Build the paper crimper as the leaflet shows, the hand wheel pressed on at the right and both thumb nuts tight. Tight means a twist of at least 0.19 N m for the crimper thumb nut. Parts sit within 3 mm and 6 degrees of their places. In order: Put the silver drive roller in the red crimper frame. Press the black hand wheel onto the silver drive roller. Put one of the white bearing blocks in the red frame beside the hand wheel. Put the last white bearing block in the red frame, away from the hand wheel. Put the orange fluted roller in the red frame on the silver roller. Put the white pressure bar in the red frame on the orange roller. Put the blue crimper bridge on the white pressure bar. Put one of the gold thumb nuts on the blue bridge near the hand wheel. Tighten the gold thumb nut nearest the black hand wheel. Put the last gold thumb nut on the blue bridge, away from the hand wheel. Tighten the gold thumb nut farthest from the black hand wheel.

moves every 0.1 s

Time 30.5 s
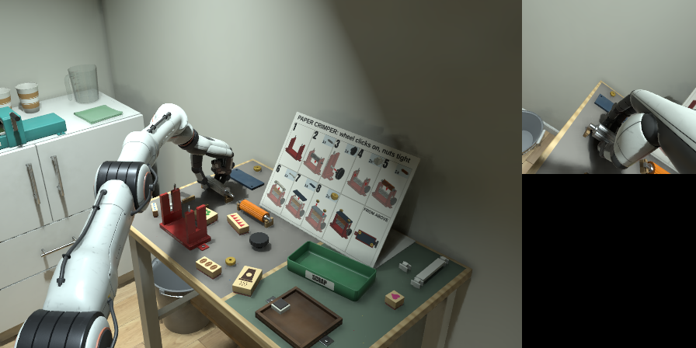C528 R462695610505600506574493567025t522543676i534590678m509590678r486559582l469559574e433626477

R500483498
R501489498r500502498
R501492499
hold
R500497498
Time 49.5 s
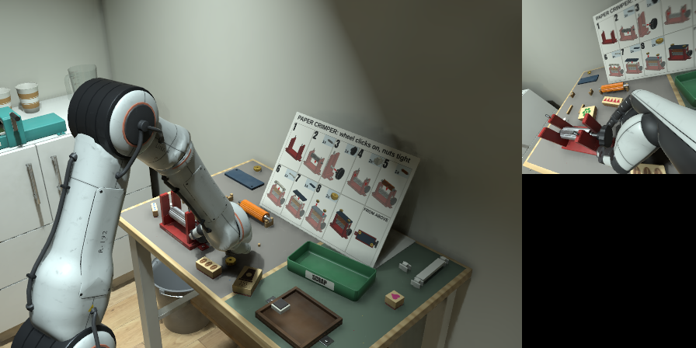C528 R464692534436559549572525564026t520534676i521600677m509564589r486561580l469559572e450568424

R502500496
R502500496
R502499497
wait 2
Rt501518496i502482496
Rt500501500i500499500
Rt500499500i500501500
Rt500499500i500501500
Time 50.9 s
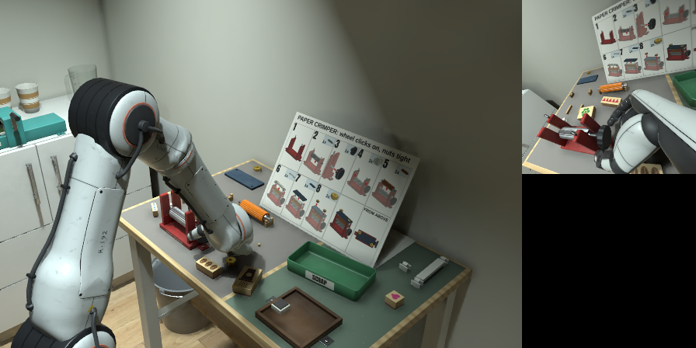C528 R465692533436559549572526564041t522524677i521609678m509562595r486559583l469557575e450568424

Rt500499500m500500509l501498506
R502493497t500510500i500494500m500501507r500498509l501499507
R507481493t500514500i500488500
R516472490500500499500t500513500i500488500
R525470488500500498500t500501500i500499500
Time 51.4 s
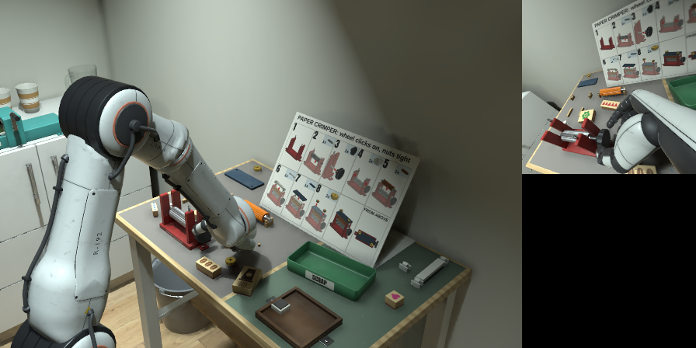C528 R469685531436559549573525564025t521534677i521600678m509562605r486557594l470556584e448565419

R536475488499500497500t501508498i501491498m500500498r500501498l500500499
R545484489498499496500t500501500i500497500m499500500r500501500l500500501
R551491490498499495500t500503500i500497500
R553493490498500494500i500500501m500500501r500500501l501500501
R553493491499500494500t501515496i502485496m500500497r500500497l501500497
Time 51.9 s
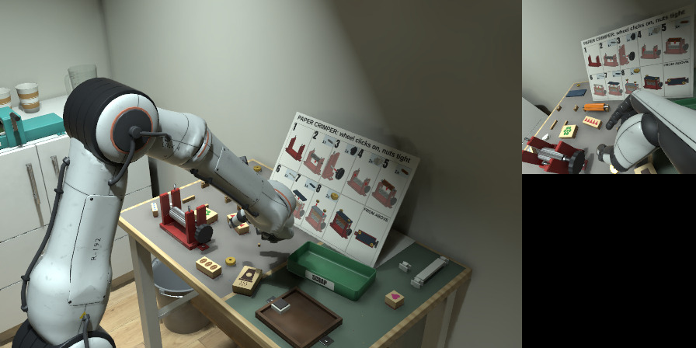C528 R493677525441566547574521564020t521538676i522596678m509562605r486557594l470556585e452565414

R553493491499500494500t500501500i500499500m500500501r500499500l501500500
R552493491498500494500t500505499i500495499m500501500r500500499l500500499
R552492491498500494500t501511497i501489497m500500497r500501497l500500498
R552492490498501494500t500501500i499499500m500500501r500501500l500500501
R552493490498501494500t499492502i498508502r500500502
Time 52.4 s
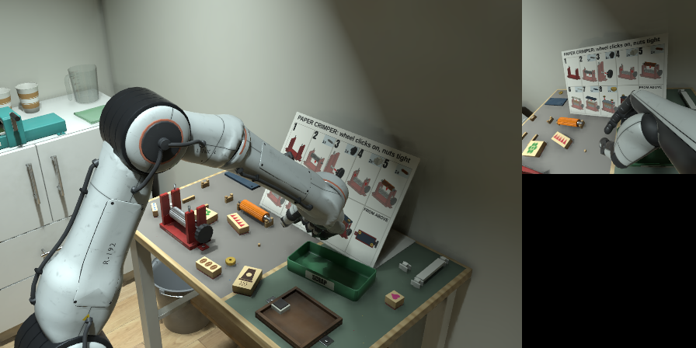C528 R523674520448573545576515563000t522551673i523582675m509562602r486558591l470556582e463569416

R552492491499500494500
R553493491499500494500
R552493490499501494500
R552493490498501493500i500501500
R552492491498501493500
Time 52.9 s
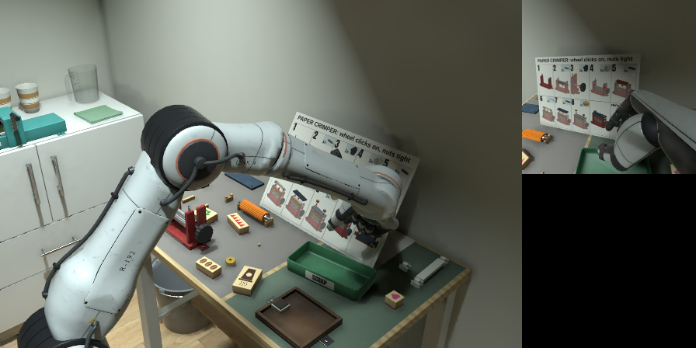C528 R552671515456579542577509563017t521539676i521593678m509562606r486557594l470556585e476577418

R551492491499501494500
R551493491499501494500
R551495491499500493500
R549500492499500493500
R546506493499501494500
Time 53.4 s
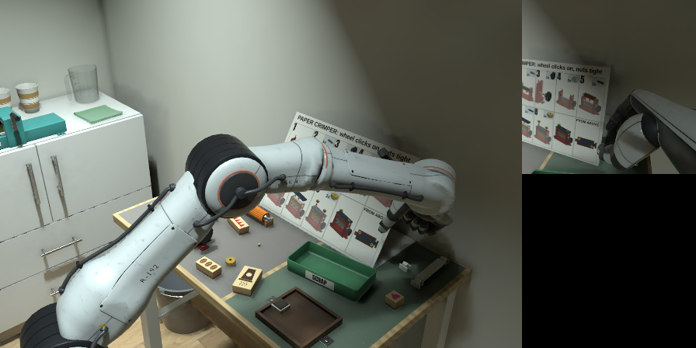C528 R581669511464585539577503564017t521539676i522594678m509562606r486557594l470556585e490590419

R537515495499501495500
R523524498
R511531501501501497500
R502534502501501498500
R498532502
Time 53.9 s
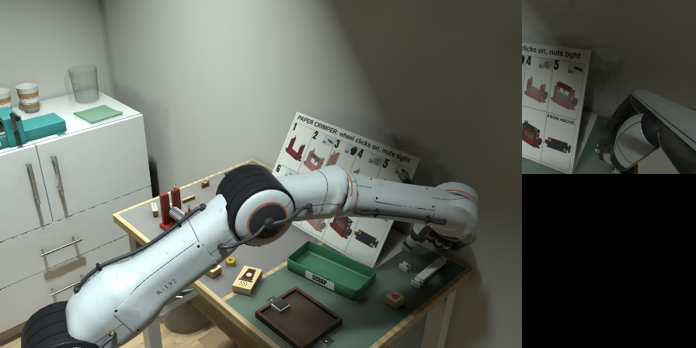C528 R594683509468587538577500563017t521539676i522594678m509562606r486557594l470556585e499602421

R497526503
R497517502
R497509501
R498505500
hold
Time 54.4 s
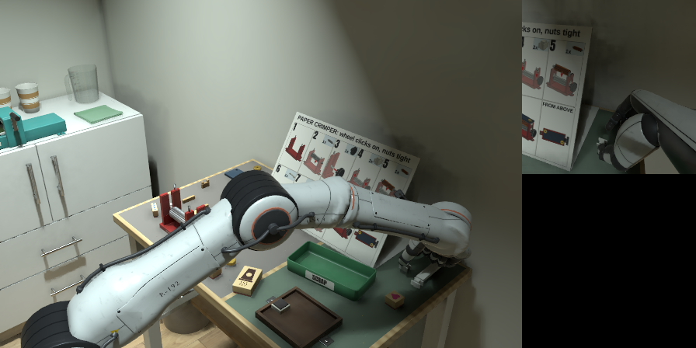C528 R593692510469587539578500563017t521539676i522594678m509562606r486557594l470556585e500605422

hold
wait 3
R498499500
hold
hold
R498498500
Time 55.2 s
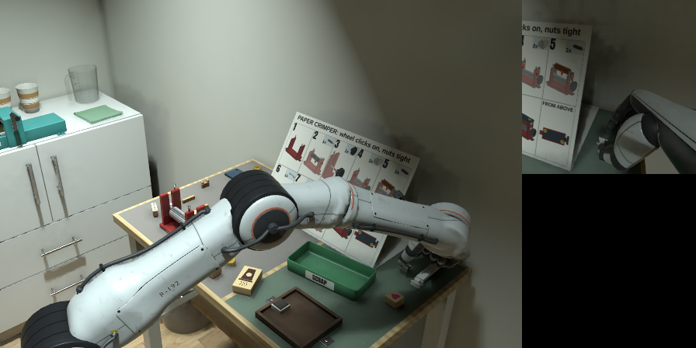C528 R593693511469587539578500563017t521539676i522594678m509562606r486557594l470556585e500605422

hold
hold
R498507502500501500500
R496514503
R495516503500501500500
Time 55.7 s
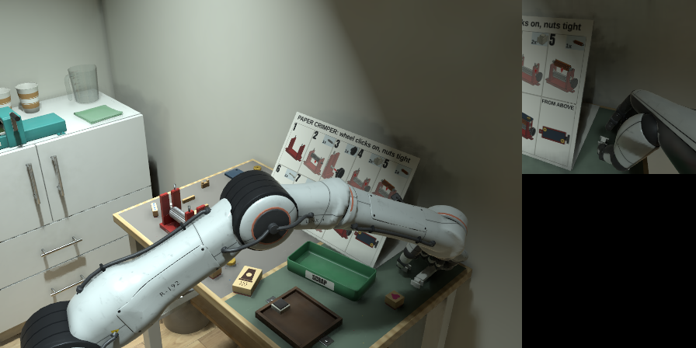C528 R592696511469587539578500562017t521539676i522594678m509562606r486557594l470556585e500605423

R496511502
R497507502
R498504501
R499501500
hold
Rt500502500i499498500
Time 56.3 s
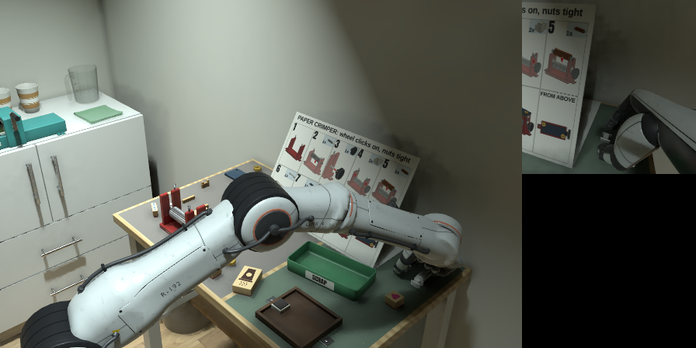C528 R591700512470587539579500562017t521539676i522594678m509562606r486557594l470556585e500606424

Rt500504500i500496500
hold
Rt500504500i500496500
Rt500503500i500496500
Rt500503500i500496500
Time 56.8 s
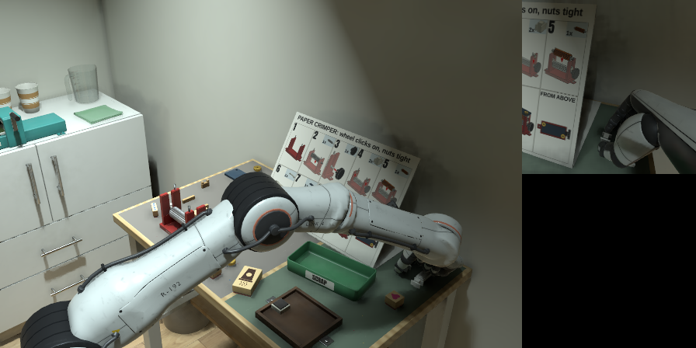C528 R591700512470587539579500562009t522544676i522588678m509562605r486557594l470556585e500606424

Rt500503500i501495500
Rt499504500i500495500
Ri500495500
Rt499504500i500495500
Rt500502499i500498499
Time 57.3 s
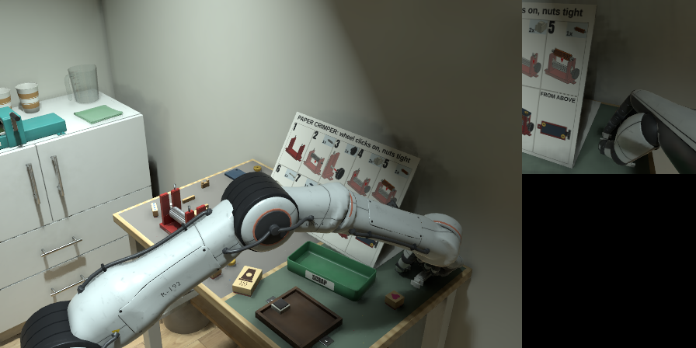C528 R591700512470587539579500562004t521547677i522583679m509562605r486557594l470556585e500606424

Rt500505498i501495498m500500497r500500498l500500498
Rt501509497i502491497m500499495r500500496l501500496
Rt501506498i501494498r500500496
Rt500503499i500497499m500500495r500500496l501501496
Rm500500495r500500496l501501496
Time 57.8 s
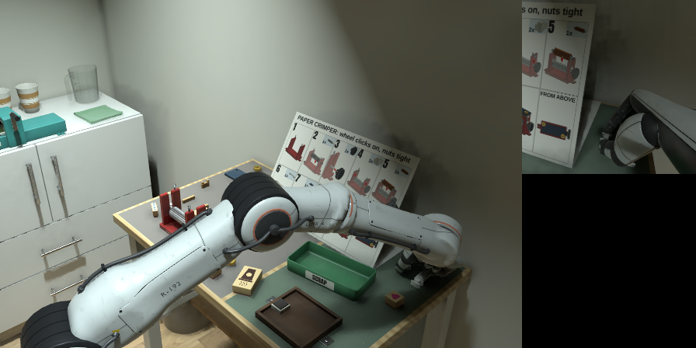C528 R591700512470587539579500562002t522548676i523582678m509561600r486557589l470556580e500606424

Ri500498499r500500496l500501497
Rm500501497r499501497l500501498
hold
R499497500
R499487500
